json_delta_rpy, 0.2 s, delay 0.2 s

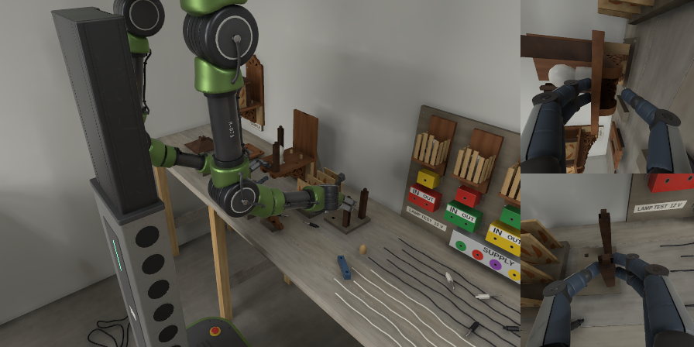R 580 -169 921, 81 0 -59, 0 -100 0, 13, tips 0 -15 144, 12 14 146, -12 16 146. L 492 198 914, 99 0 -14, -14 0 -99, 40, tips 0 29 146, 12 -28 147, -12 -28 147. Base. Camera -337 -934 1711, 50 71 -50, 81 -59 -3

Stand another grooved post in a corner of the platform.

{"right": {"position": {"x": -1.9, "y": 10.0, "z": 25.5}, "grip": 0.00}, "left": {"grip": 0.19}}
